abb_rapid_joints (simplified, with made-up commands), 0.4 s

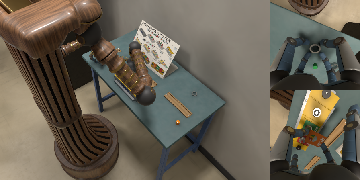R joints 74 46 -121 121 39 -93 80, 436 -188 113, -1 0 -100, 93 -36 -1, 65, tips 0 -41 179, 133 0 168, 0 44 179, -127 0 171. L joints -11 -17 2 113 1 -96 -20, 405 192 18, 0 0 -100, -87 50 0, 56, tips 0 37 179, 38 0 179, 0 -38 179, -38 0 179. Torso joints 638. Base. Camera -389 -1063 1458, 43 45 -78, 73 -68 1
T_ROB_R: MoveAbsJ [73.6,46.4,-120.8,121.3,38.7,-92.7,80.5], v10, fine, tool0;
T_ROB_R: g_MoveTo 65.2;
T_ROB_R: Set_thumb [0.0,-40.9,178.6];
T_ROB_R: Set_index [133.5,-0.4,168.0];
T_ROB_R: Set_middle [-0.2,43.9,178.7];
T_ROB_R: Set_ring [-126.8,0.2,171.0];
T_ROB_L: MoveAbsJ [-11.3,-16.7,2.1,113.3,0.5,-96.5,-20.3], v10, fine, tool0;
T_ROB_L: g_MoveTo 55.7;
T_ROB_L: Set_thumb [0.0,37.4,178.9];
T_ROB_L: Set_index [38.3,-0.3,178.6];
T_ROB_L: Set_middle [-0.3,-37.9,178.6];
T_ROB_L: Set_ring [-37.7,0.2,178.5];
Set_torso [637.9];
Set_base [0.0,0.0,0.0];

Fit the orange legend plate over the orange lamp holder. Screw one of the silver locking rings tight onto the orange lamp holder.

T_ROB_R: MoveAbsJ [67.1,40.1,-121.0,120.3,33.7,-95.6,85.9], v300, fine, tool0;
T_ROB_R: g_MoveTo 50.5;
T_ROB_R: Set_thumb [0.0,-36.8,177.2];
T_ROB_R: Set_index [135.8,-0.4,166.7];
T_ROB_R: Set_middle [0.0,37.4,176.3];
T_ROB_R: Set_ring [-126.5,0.2,171.1];
T_ROB_L: MoveAbsJ [-11.3,-16.8,2.1,113.1,0.4,-96.2,-20.3], v10, fine, tool0;
T_ROB_L: g_MoveTo 57.5;
T_ROB_L: Set_thumb [0.0,39.4,178.9];
T_ROB_L: Set_index [39.3,-0.3,178.8];
T_ROB_L: Set_middle [-0.1,-38.0,179.2];
T_ROB_L: Set_ring [-38.5,0.6,178.7];
